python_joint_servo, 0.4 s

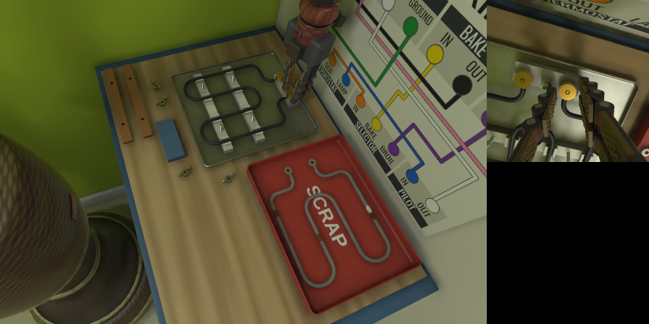R joints -9 45 21 58 0 56 167, 775 120 69, 0 0 -100, 38 -92 0, 30. Torso joints 261. Camera 473 -305 651, 19 41 -89, 95 -30 7
arm.servo_j([-0.159, 0.781, 0.365, 1.007, -0.001, 0.980, 2.908])
arm.gripper.move(0.030)
torso.move(0.261)

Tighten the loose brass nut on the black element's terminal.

arm.servo_j([-0.159, 0.774, 0.359, 1.007, -0.001, 0.991, 2.319])
